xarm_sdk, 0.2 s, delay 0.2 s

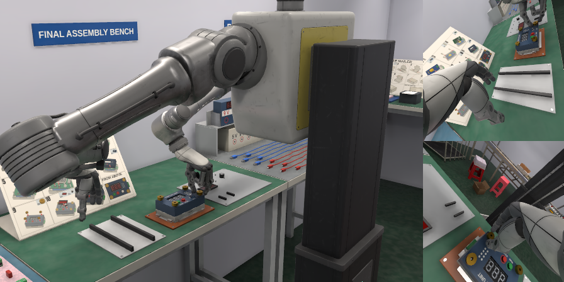R 387 -40 874, 0 1 -100, -95 -32 -1, 10, tips 16 32 135, 17 71 135, 7 47 73, -11 43 64. L 462 314 914, 0 0 -100, -64 77 0, 84, tips 11 -1 133, 26 -101 135, 7 -101 135, -11 -43 71. Base. Camera -498 898 1418, 64 -72 -28, -75 -66 0
right.set_servo_cartesian([387.4, -39.9, 874.4, -179.6, 0.8, -71.5])
right.set_gripper_position(85)
right.move_thumb(15.5, 32.3, 134.5)
right.move_index(17.3, 70.5, 135.1)
right.move_middle(6.8, 47.3, 72.5)
right.move_ring(-10.6, 43.4, 64.1)
left.set_servo_cartesian([461.8, 314.2, 914.0, -179.9, 0.1, -140.1])
left.set_gripper_position(686)
left.move_thumb(10.5, -1.1, 133.4)
left.move_index(26.1, -100.9, 135.2)
left.move_middle(7.3, -100.9, 135.3)
left.move_ring(-10.7, -43.3, 71.4)
base.move(0.0, 0.0, 0.0)

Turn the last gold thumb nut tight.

right.set_servo_cartesian([386.8, -40.8, 873.5, -179.9, 0.0, -28.0])
right.set_gripper_position(29)
right.move_thumb(16.5, 37.9, 134.5)
right.move_index(16.3, 67.3, 136.1)
right.move_middle(6.8, 47.3, 80.5)
right.move_ring(-10.6, 43.4, 71.1)
left.set_servo_cartesian([461.7, 313.9, 914.0, -179.9, 0.1, -140.1])
left.set_gripper_position(688)
left.move_thumb(10.7, -1.2, 133.5)
left.move_index(26.0, -100.6, 135.2)
left.move_middle(7.3, -101.1, 135.3)
left.move_ring(-10.7, -43.3, 71.5)
base.move(0.1, 0.0, 0.0)
